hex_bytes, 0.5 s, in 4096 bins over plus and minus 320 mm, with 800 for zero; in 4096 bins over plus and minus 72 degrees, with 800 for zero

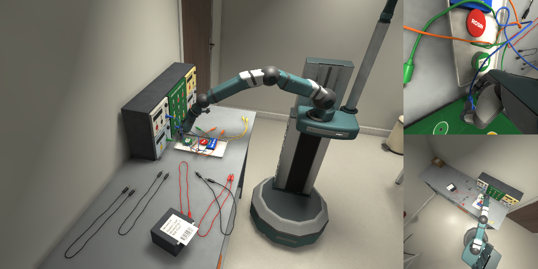R -126 808 1196, -60 57 57, -19 59 -79, 9, tips 18 29 107, 18 64 108, 6 43 74. Base. Camera 857, 0 58 81, 100 0 0

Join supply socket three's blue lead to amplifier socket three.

81F8047E27F8800809EAF7FF8168018017F2802800801808800800800
